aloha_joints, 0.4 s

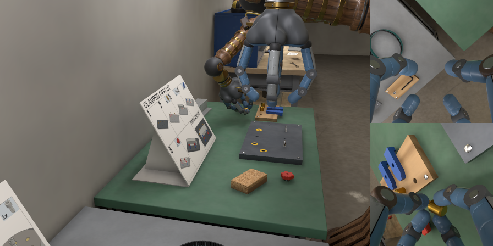R joints 20 91 -119 82 103 -102 55, 608 -197 884, -43 -50 -75, 88 -5 -47, 20, tips 0 -19 176, 21 -4 177, -4 21 177, -15 0 174. L joints 0 99 77 106 -102 -100 -18, 439 680 1183, 0 0 -100, 0 -100 0, 60, tips 0 40 179, 40 0 179, 0 -40 179, -39 0 179. Torso joints 330. Base. Camera 395 1501 1397, 27 -91 -33, -96 -28 -1
[0.000, 1.728, 1.336, 1.854, -1.784, -1.750, -0.320, 0.31, 0.000, 0.040, 0.179, 0.040, 0.000, 0.179, 0.000, -0.040, 0.179, -0.039, 0.000, 0.179, 0.344, 1.582, -2.073, 1.439, 1.797, -1.782, 0.966, 0.10, 0.000, -0.019, 0.176, 0.021, -0.004, 0.177, -0.004, 0.021, 0.177, -0.015, 0.000, 0.174, 0.330, 0.000, 0.000, 0.000]

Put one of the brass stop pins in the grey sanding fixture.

[0.000, 1.727, 1.336, 1.854, -1.783, -1.749, -0.320, 0.31, 0.000, 0.040, 0.179, 0.040, 0.000, 0.179, 0.000, -0.040, 0.179, -0.040, 0.000, 0.179, 0.397, 1.591, -2.005, 1.532, 1.797, -1.735, 0.875, 0.03, 0.000, -0.019, 0.176, 0.017, 0.000, 0.174, 0.000, 0.016, 0.175, -0.016, 0.000, 0.175, 0.330, 0.000, 0.000, 0.000]
